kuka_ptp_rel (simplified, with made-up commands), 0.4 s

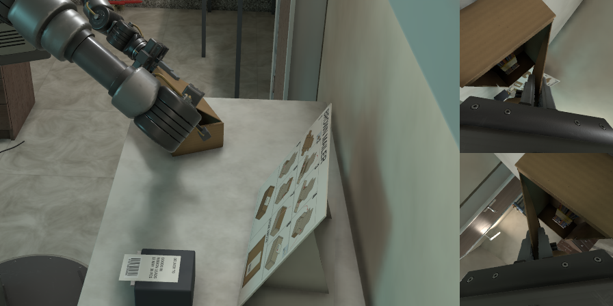R joints 50 48 -100 108 12 -6 -6, 488 -102 130, 48 80 -36, -60 0 -80, 8. L joints 53 40 -102 105 11 -9 -4, 493 39 130, 43 -83 -35, 60 -3 80, 8. Torso joints 824. Base. Camera -102 -1604 1010, 36 76 -54, 91 -41 3

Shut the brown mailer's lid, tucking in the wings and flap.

R: PTP_REL {A1 0.13, A2 0.10, A3 -0.03, A4 0.21, A5 -0.16, A6 -0.16, A7 -0.16}
R: GRIP(30.5)
L: PTP_REL {A1 -0.01, A2 0.02, A3 -0.01, A4 0.10, A5 0.03, A6 -0.08, A7 -0.06}
L: GRIP(5.9)
